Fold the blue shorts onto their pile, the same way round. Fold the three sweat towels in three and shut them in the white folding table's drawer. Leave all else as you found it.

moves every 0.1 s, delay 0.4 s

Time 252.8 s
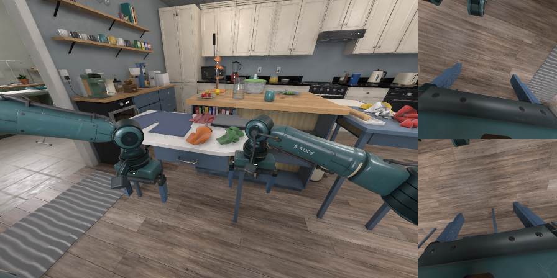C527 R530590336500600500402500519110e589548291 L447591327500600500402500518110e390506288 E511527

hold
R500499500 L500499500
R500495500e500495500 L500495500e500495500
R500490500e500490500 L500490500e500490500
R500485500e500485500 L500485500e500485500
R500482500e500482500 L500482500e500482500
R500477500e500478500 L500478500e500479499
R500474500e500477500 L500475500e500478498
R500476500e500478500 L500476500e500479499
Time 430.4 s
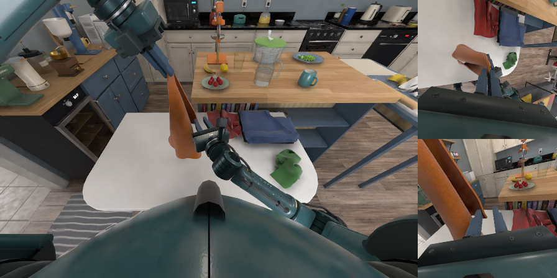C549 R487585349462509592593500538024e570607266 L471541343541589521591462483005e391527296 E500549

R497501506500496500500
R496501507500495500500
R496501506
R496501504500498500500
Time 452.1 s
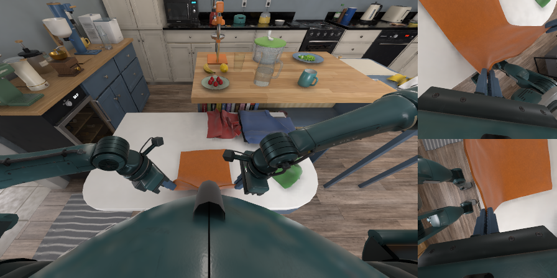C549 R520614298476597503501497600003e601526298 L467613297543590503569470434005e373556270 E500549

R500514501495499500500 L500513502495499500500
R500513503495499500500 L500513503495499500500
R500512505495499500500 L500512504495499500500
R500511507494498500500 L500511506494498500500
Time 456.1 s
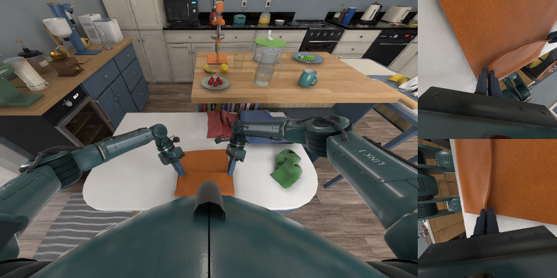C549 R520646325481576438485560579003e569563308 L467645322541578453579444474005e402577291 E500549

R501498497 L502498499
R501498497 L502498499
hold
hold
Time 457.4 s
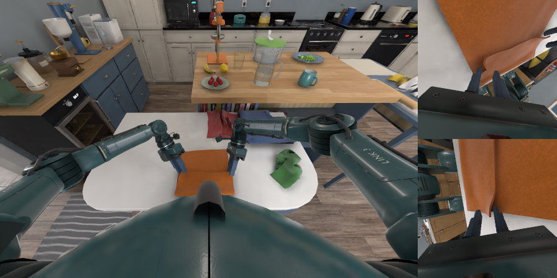C549 R521643325481576438485560579026e570560309 L466640325541579453579444475025e402577291 E500549

R500494506501500500500 L497497510499485508500
R500494507502500499500 L497498510499485509500
R501495508504500498500 L498498509499485508500
R500496509505501498500 L498498509499486508500
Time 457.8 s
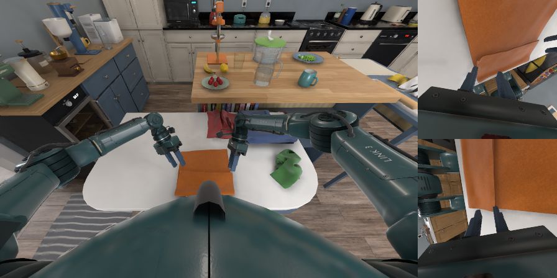C549 R522639328481576438485560579026e570559309 L464636329541581457584449484041e401575292 E500549

R500497509506501498500e501489503 L498498509499485508500
R499496510506501498500 L498498509499485509500
R498496510506501497500 L497498508499486509500
R498497510506501497500 L497498508499486509500
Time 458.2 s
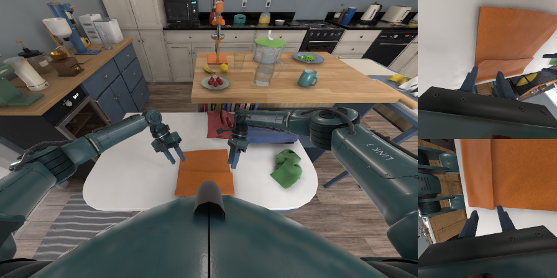C549 R522637331482579442486557581042e570556310 L463634334539585465592461506041e399573292 E500549

R498498510506501498500 L498498508499485508500
R498498510507501498500 L498498508499485508500e500493504
R499498509507501497500 L497498509499486508500
R498498509506501497500 L497498509499486509500
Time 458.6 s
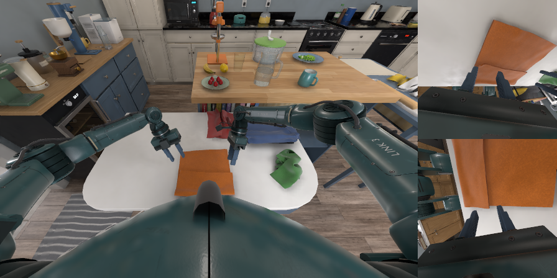C549 R521635336484585449489550586042e570552311 L461633338534590472593473527041e399571293 E500549

R498498509506501498500 L497498508499485509500
R498498510506501498500 L497498508499485509500
R499499510506501498500 L497499508499485508500
R498501510506501497500 L498500508499486508500
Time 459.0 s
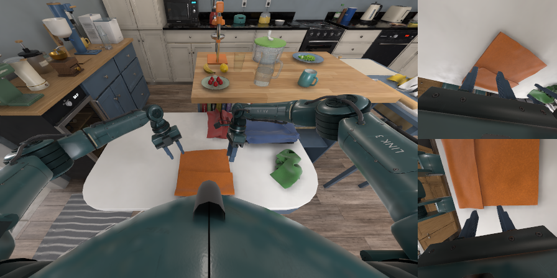C549 R521634339486589456492543590042e570550311 L461632341529593477588483544041e399569294 E500549

R498501509507501497500 L500502508500485507500
R497501509507501498500 L501503508501485507500
R498502509506501498500 L502505507501484506500
R498504509506501498500 L503506507502484505500
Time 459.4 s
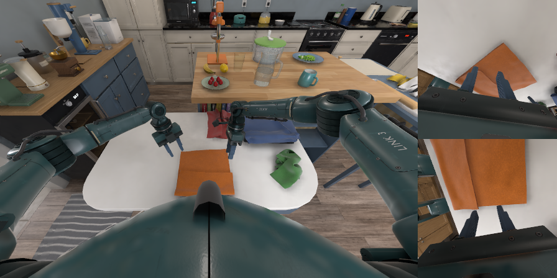C549 R520634343488593464494535593042e569548312 L459632344522596481578495562041e401568296 E500549

R498505510507501498500 L504509507502484504500
R499505509507500498500 L504509507502484504500
R498506509506500498500 L504509507502484505500
R498507509506500498500 L504508506502484505500
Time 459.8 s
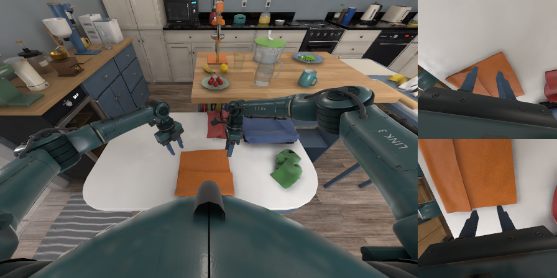C549 R519635347492596474497526597042e568546312 L460633348515598486560502580041e404568298 E500549

R498508510506500498500 L504508506501484505500
R498509510507501498500 L503509506501484505500
R499509510507501497500 L503509506502484505500
R498509510506500498500 L503508506502484504500e508500504
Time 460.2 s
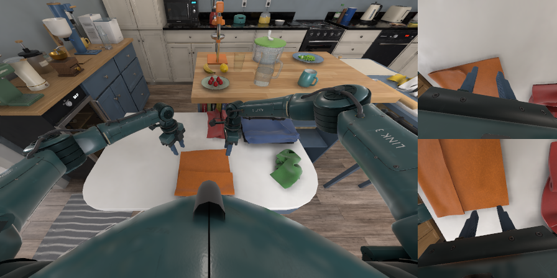C549 R518637351494598484498516599042e566546313 L461637351511599493540502592041e407569299 E500549

R498508509506500498500 L503507506502486504500
R499507508505500498500 L503506505502488504500
R499504506504500499500 L502505503501491503500
R499503504 L501503502501494501500
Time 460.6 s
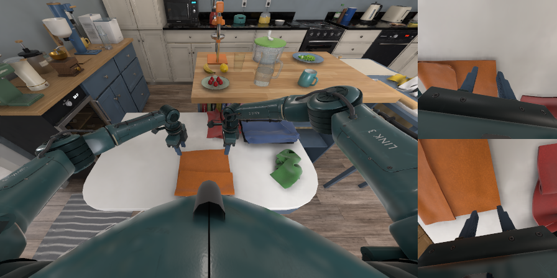C549 R518641356498600493499507600042e563547313 L463641353505600497517502599041e411571300 E500549

hold
L500500500500499500500
L500500500
hold
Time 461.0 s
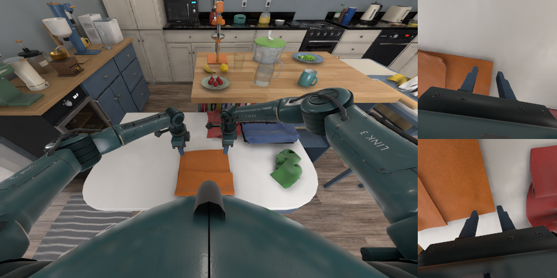C549 R517643359500600499499501600042e561548313 L464643355501600499501501600041e414571301 E500549

hold
R500502500 L500502500499500500500
R501504500499500499500 L501504499
R501507499498500499500 L501507499498500500500
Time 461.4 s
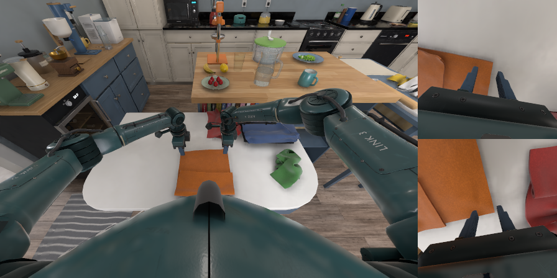C549 R517643359500600500499500600042e561548313 L464643355501600500499500600041e414571301 E500549

R500509499497500500500 L501509498497500500500
R500510499497500500500 L501510498496500500500
R500510500497500500500 L501510498497501500500
R501510499497500500500 L500509498497500500500
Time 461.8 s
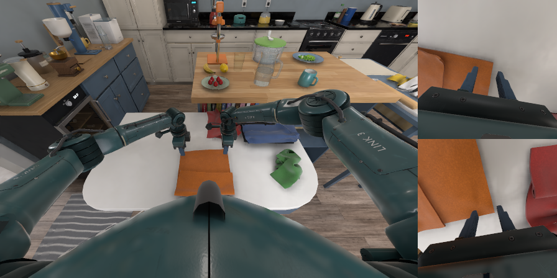C549 R517645359500600498499502600042e560550313 L464645355501600498499502600041e415572301 E500549

R501508499497501500500 L500508498497500500500
R500506499 L501506499
R500505499498500500500 L501504500499500500500
R500506499 L500503500
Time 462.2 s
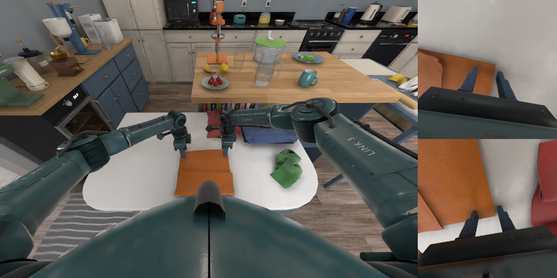C549 R517649359500600494499506600042e557554312 L464649354501600493499507600041e418573301 E500549

hold
hold
hold
R500506499499500500494 L500503500499500500491
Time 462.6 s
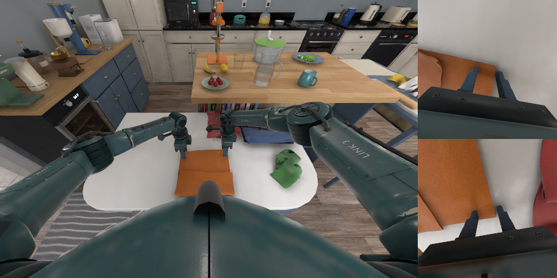C549 R517649359500600492500508600042e556556312 L464650354501600491499509600041e420574302 E500549

R500506498
R500506497499500500488 L500503498500500500490
hold
R500506494499499500490 L500502497500500500494
R500506493499499500490 L500502497
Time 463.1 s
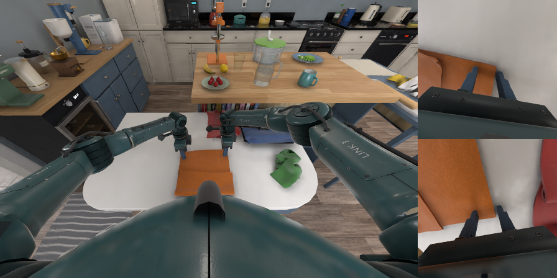C549 R517649359500600492500508600042e556556312 L464650354501600491499509600038e420574302 E500549

R501505495499500500493 L499503497499500500494
R501505496
R501506497500500500492 L499503498500500500492
R501506495500500500492 L499503496500500501492
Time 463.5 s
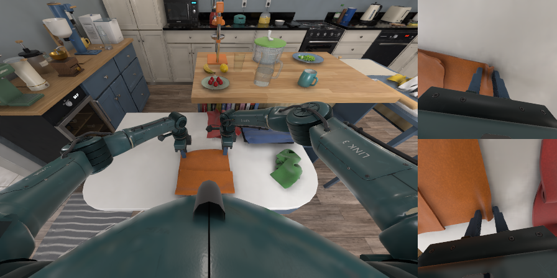C549 R517649358500600492499508600020e556555312 L465650353501600491499509600022e419574302 E500549

R501506496 L499503497
L499503498500500500500
hold
hold
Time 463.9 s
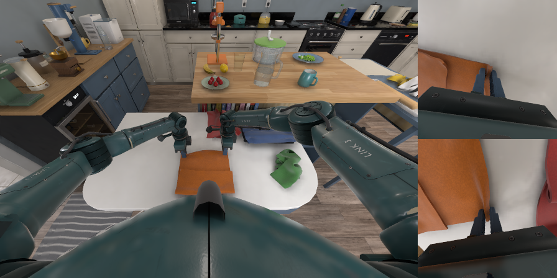C549 R517649357500600491500509600009e557555312 L465650352501600491499509600009e419574302 E500549

L500503499
hold
hold
hold
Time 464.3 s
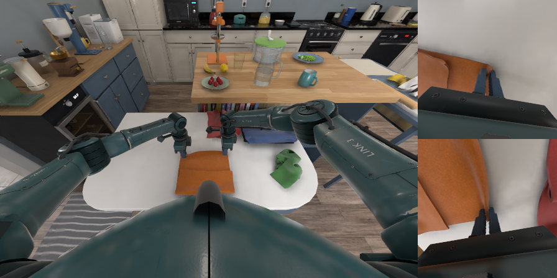C549 R517649357500600492500508600008e558554312 L464650352501600491499509600008e418574301 E500549

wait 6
R501502497500500500500 L499499498501500500500
R500497496502500500500 L499495497502500500500
R500491496504500500500 L499490497503500500500
R500485496505500500500 L499485497505500500500
R500481496506500500500 L500482496506500500495
R500480494506500500500 L500482494506500500500
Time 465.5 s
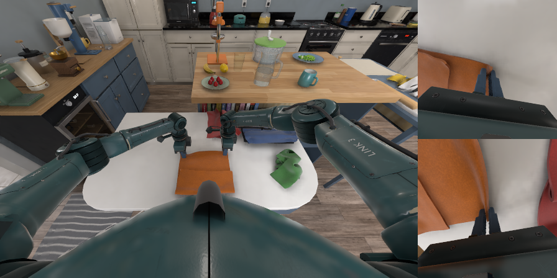C549 R517649356500600493500507600007e559553312 L464649351501600493499507600007e416574300 E500549

R500481492506500500500e514480500 L499483492506500500500
R500481490506500500500e515483499 L499484490506500500500
R500483488506500500500 L500485489506500500500
R500484487507500500500e514486498 L500485488506500500500
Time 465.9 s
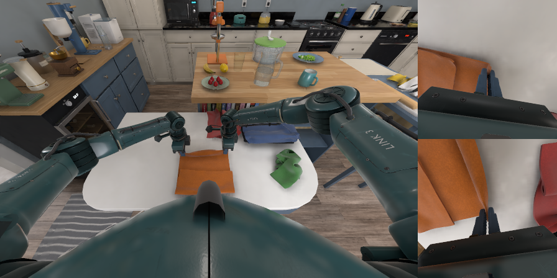C549 R517643354500600500500500600006e564547313 L464643349501600499500501600004e411573299 E500549

R500486485507500500500e516489496 L500486486507500500500
R500487484506500500500e513490497 L500489485507500500500e492497496
R500490483506500500500 L500492484506500500500e487497494
R500492482506500500500 L499492484506500500500
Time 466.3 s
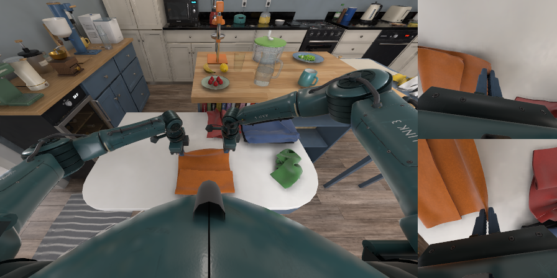C549 R517635349500600509500491600006e570538313 L464636345501600508500492600004e404571297 E500549

R500493481506500500500 L499493483507500500500
R500493480507500499500 L500494482507500500500
R500495480507500499500e507499498 L500496482506500500500
R500497480506500500500e511508497 L500497481506500500500
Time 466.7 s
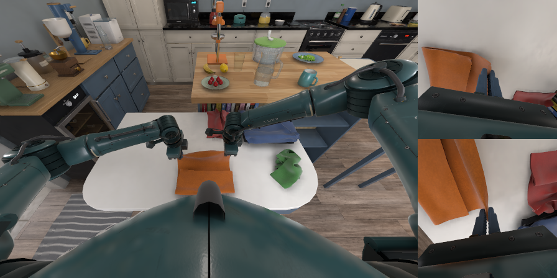C549 R517630342500598519500481598006e575534311 L464632339501598518499482598004e399569294 E500549

R500501480506500500500e509510498 L500500481507499501500
R500503481506500500500 L500502481507500501500
R500504480507500500500 L500503482507500500500
R500505480507500500500 L499505482506500500500
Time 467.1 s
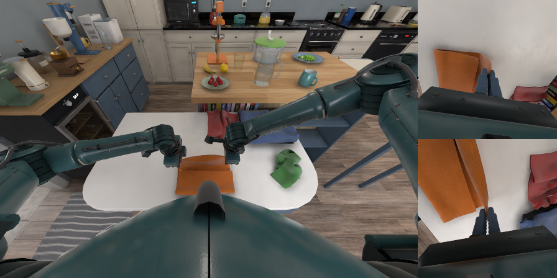C549 R517628334500596528499472596006e578531310 L464629331501596527499473596004e394569290 E500549

R500507481506500500500 L500506483506500500500
R500509482506500500500 L500507484507500500500
R500511483507500499500 L500509485508500500500
R500512484507500499500 L500511485508500500500
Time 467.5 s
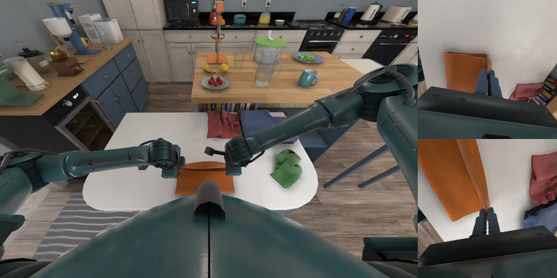C549 R517629325500592538500462592006e580536310 L464630323500593537499463593004e391572286 E500549

R500514485507500500500 L500513487507500500500
R500516487507500500500 L500515488507500500500
R500518489508500500500e488521501 L500516489507500500500
R500517491508500500500 L500516492508500500500
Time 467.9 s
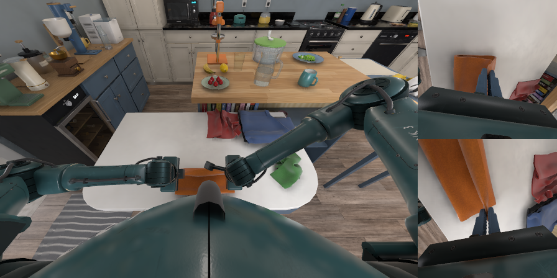C549 R517632318500589546499454589006e578541310 L464633317501589546499454589004e390574283 E500549

R500516494507500500500 L500515495507499501500
R500515496505501500500 L500513496506499500500
R500511497504500500500 L500510498504500500500
R500507498503500500500 L499507498503501500500
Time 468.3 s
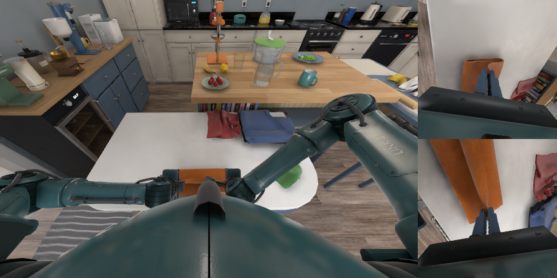C549 R517639313500583555499445583006e574550311 L464639312501584554499446584004e390579278 E500549

R500504499 L500503499502500500500
L500501500
hold
hold
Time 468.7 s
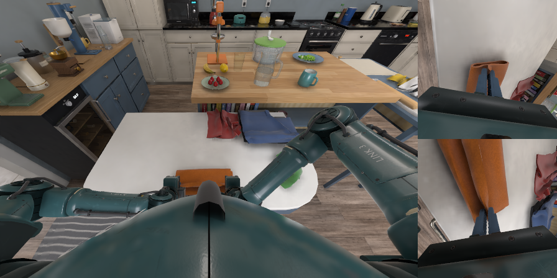C549 R517644311500579561499439579006e570557310 L464644310500580560499440580004e391583275 E500549

hold
R500499501500500500508 L500499501500500500510
R500498502500500500512 L500498502500500500514
R500498503 L500498503
R500498503500500500510 L500498503500500500507
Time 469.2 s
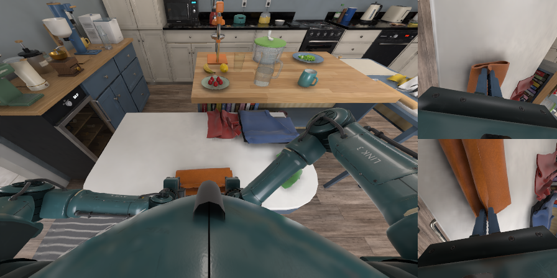C549 R517645311500579561500439579006e570558309 L464644310500579561499439579004e391584275 E500549

R500498503 L500498503
R500498502500500500507 L500498503500500500507
R500498503 L500498502
R500498502 L500498502
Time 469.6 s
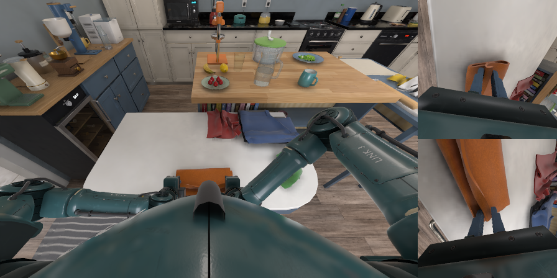C549 R517644312500579561500439579022e570558310 L464644311500579561499439579023e391583275 E500549

R500499502
hold
hold
hold
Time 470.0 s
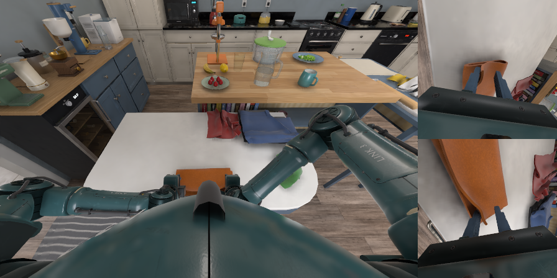C549 R517643313500579562500438579032e571557310 L464643312500579561499439579032e391583276 E500549

R500499495498500500500 L500499495497500500500
R500499489495500500500 L500498489494500500500e498496503
R500498483491500500500 L500497483491500500500
R500497480489500500500 L500496479489500500500
R501494480487500500500e506488501 L499493478487500500500
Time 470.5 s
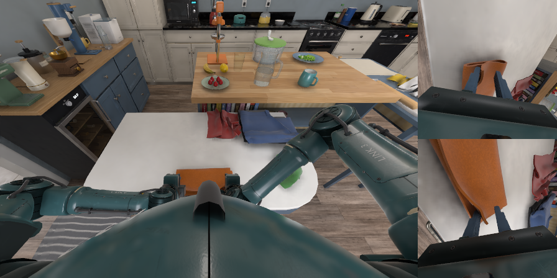C549 R517643313500579561500439579032e571556310 L464643312500580560499440580032e391583276 E500549

R501491481486500500500e507483502 L499489480486501500500
R502486486486500500500 L498485486485500500500
R504483490486500500500 L498483491485499500500
R506482496487499501500 L498483497487497500500
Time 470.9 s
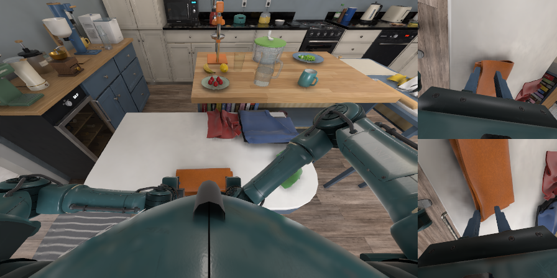C549 R517642306500586550500450586032e572555310 L464641305500587549499451587032e390581277 E500549

R509482500489499503500 L500483501490494499500
R513482505493500504500 L501484506493490498500
R517482509496500506500e543486481 L502484510495487498500
R520482511497499506500e546490476 L502486512495486498500
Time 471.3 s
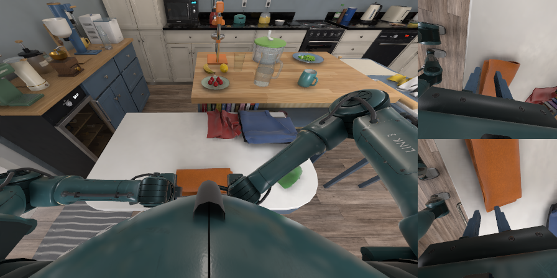C549 R519636301500595532500468595032e577547310 L464635299500595530498470595032e389578278 E500549

R522483512497499506500e545492472 L503488513495486498500
R521485512497499506500e540494470 L503489512495486498500e504497505
R521486513497500506500e536493469 L502489512496486499500e507498509
R520486512497500506500e532495469 L503489511496486499500
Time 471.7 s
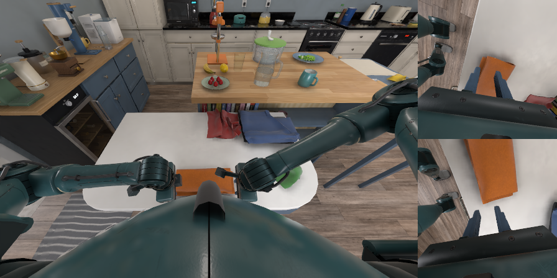C549 R526627304492597522501478598032e595537302 L464627303499598519480481596032e390575283 E500549

R520484512496499506500e529498468 L503488512496486498500
R520484512496499506500 L503487512495486498500
R520485512497499506500 L503488512495486498500
R520486511497500506500 L503489512496486498500
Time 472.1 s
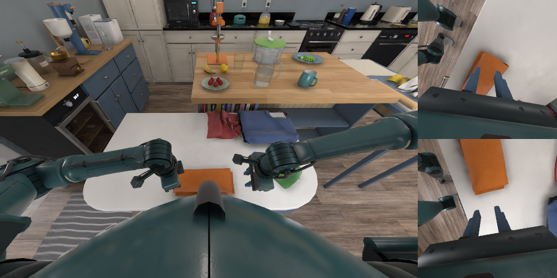C549 R534621309483597518502482598032e610535290 L465623308498599513461487591032e393574286 E500549

R519485511497500506500 L503488512496486498500
R517486510498499506500 L503489510496488499500
R514488508498499505500 L502492509496490499500
R511492506498500504500 L501494507498493499500
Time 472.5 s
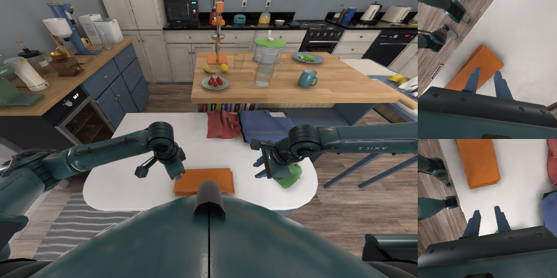C549 R541616313475596513502487599032e618534281 L466619312499600506444494583032e395574288 E500549

R507495504 L501496504499495499500
R504497502499500501500 L501497502
L500499501500499500500
hold
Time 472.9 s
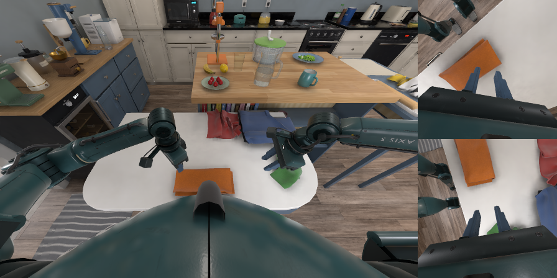C549 R548610317467594510503491600032e623533271 L467615317500600500431500573032e397573291 E500549

hold
hold
hold
B500498500
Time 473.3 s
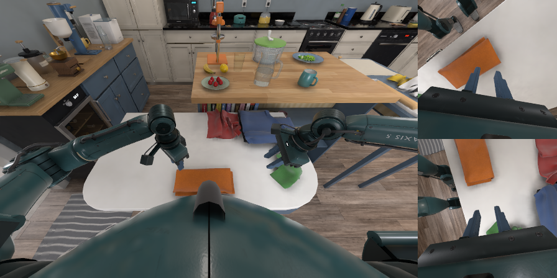C549 R549609318466594509503492600032e624533269 L467614317501600500429500570032e398573291 E500549

B500494500
B500489500
B500484500
B500480500
B500476500
B500473500
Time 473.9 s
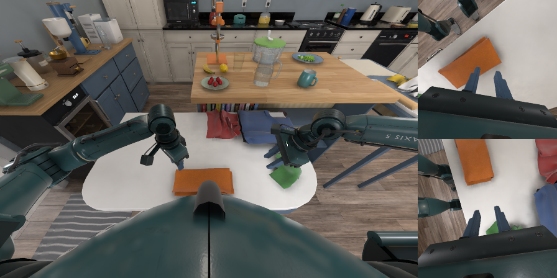C549 R550609318466594509503492600032e624533269 L467614317501600500429500570032e398573291 E500549

B499470500
B499467500
R500500500 B500465500
B500463500
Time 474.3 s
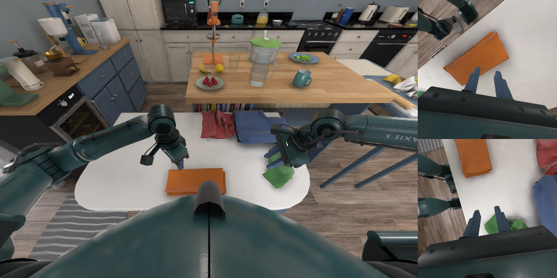C549 R549609318466594509503492600032e624533269 L467614317501600500429500570032e398573291 E500549

B500462500
B499461500
B500461500
B500461500
